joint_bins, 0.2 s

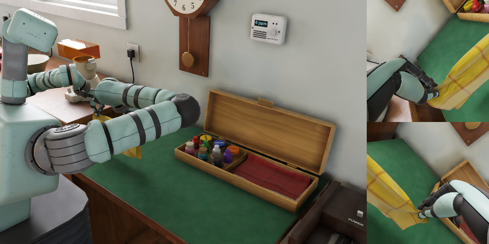R joints 102 45 -73 126 98 -117 140, 459 -21 158, 0 0 -100, 100 3 0, 0, tips 11 32 106, 19 41 105, 3 42 107. L joints 65 63 -34 140 101 -130 123, 454 177 158, 0 0 -100, -100 -2 0, 0, tips 14 -29 104, 18 -40 105, 3 -38 105. Torso joints 153. Base. Camera -225 -896 733, 66 61 -45, 68 -73 0

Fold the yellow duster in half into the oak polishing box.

128 129 128 128 128 128 128 0 128 128 128 128 128 128 128 128 128 129 128 127 128 128 127 129 0 128 128 128 128 128 128 128 128 128 128 128 127 127
